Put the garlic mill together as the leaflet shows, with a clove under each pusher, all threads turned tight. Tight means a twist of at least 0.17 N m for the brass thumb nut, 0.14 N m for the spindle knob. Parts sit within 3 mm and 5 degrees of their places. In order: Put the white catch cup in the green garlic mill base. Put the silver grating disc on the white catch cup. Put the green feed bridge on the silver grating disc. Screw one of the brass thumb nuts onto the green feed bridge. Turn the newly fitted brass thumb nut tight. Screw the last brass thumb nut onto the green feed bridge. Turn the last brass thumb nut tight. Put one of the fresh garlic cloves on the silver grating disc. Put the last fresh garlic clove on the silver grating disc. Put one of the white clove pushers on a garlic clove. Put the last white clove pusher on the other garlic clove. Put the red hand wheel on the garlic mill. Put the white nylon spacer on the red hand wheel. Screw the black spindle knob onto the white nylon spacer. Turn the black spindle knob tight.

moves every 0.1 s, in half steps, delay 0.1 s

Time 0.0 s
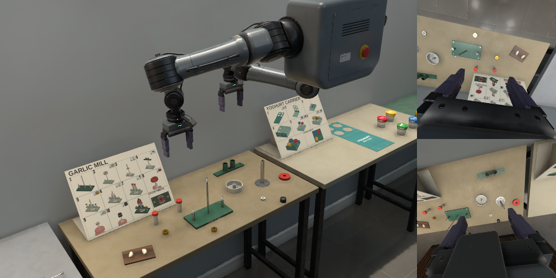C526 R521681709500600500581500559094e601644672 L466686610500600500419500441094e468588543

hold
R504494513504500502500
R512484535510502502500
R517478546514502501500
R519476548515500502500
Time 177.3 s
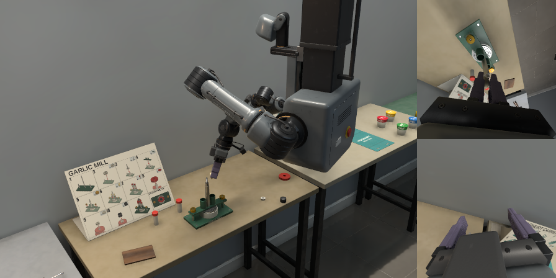C526 R540700750466558574551446567094e638705727 L499733636468592479499478403015e491616606

L500574500
L500558500
L500532500
L500512500
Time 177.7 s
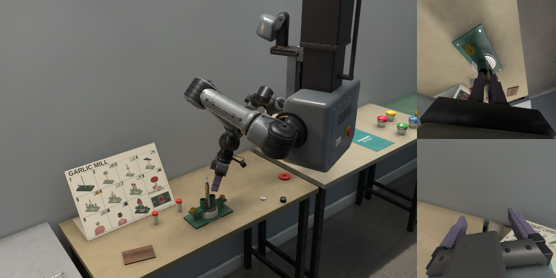C526 R540699750466558574551446567094e638705727 L499747636468592479499478402015e490628612

hold
hold
hold
hold
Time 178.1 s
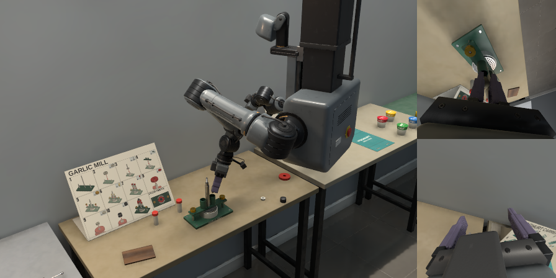C526 R540699750466558574551446567094e638705727 L499748636468593480499478402015e490630612

hold
L497510500501500501500
L496518501503500506500
L497520500
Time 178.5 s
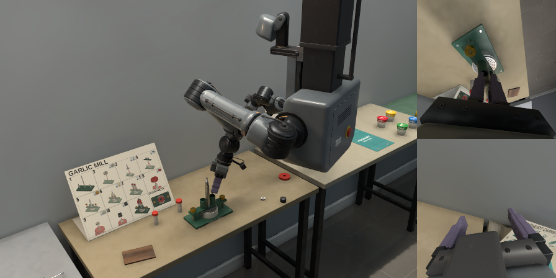C526 R540699750466558574551446567094e638705727 L498750636467592480499479402015e490630612

L500516500501500501500
L500510500
hold
hold
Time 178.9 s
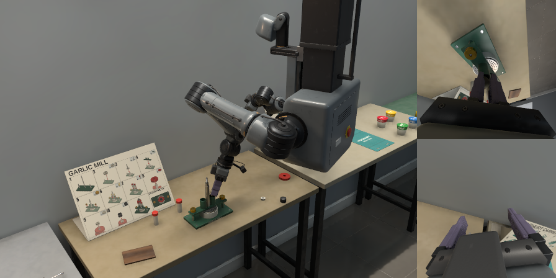C526 R540699750466558574551446567094e638705727 L498752637466592481500480402015e490633614

hold
L500500500500500500532
hold
hold
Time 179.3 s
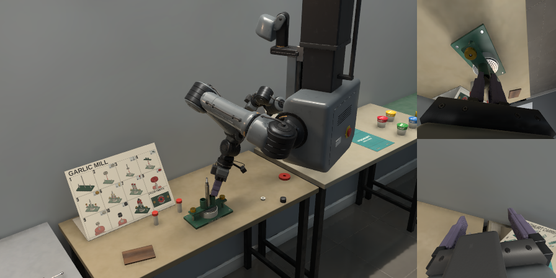C526 R540699750466558574551446567094e638705727 L498752637466592481500480402015e490633614

hold
hold
hold
hold
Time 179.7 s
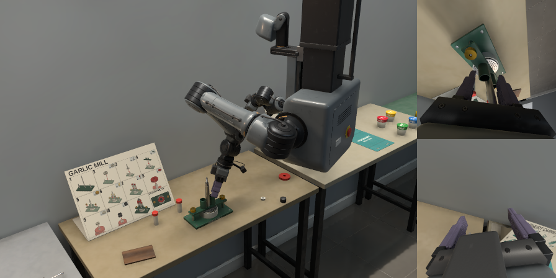C526 R540699750466558574551446567094e638705727 L498752637466592481500480402047e490633614

hold
hold
hold
L500488500
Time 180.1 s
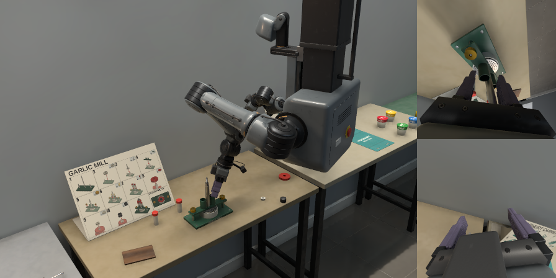C526 R540699750466558574551446567094e638705727 L498752637466592481500480402047e490633614

L499470499
L499444499
L497416500500498500500
L493402498501490499500
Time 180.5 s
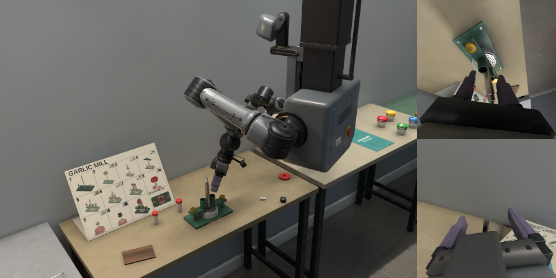C526 R540699750465558574551446567094e638705727 L498743636466592481500480402047e490628612

L483400493500478497500e499430448
L478416490502468496500e497446449
L472444490503460495500
L469472490503456495500
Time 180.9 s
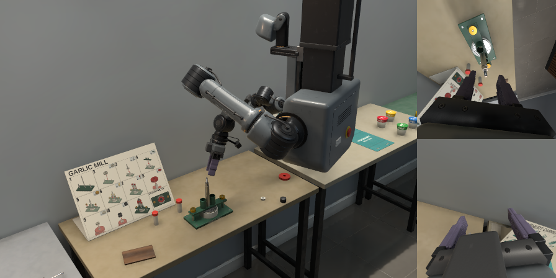C526 R540700750465558574551446567094e638705726 L494723635472593477518481403047e490613601

L468490488503454497500
L465506488504448496500
L458518486507438496500
L448528484509428498500
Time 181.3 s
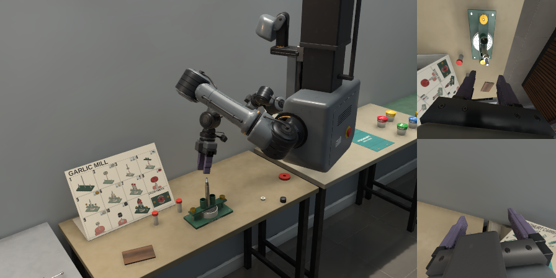C526 R540699750465558574551446567094e638705726 L487722633485595472552483416047e485615593

L446534484510420496500
L441536485511416498500
L440538487511416501500
L440538487511418503500e474540450
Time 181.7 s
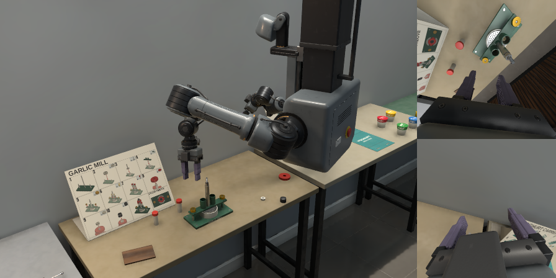C526 R540699750465558574551446567094e638705726 L474730629504597476591487462047e477624583

L439536485511418506500e479536449
L437536487509418508500
L436538488508416509500
L436538488508416509500
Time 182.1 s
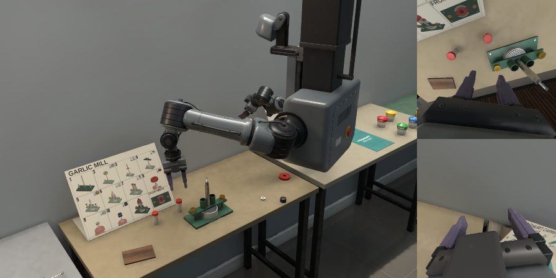C526 R540700750465558574551446567094e638705726 L460738626511599488597492524047e471634572

L434536486507418510500
L433536485505418512500
L433536485504418513500
L440532487501426513500
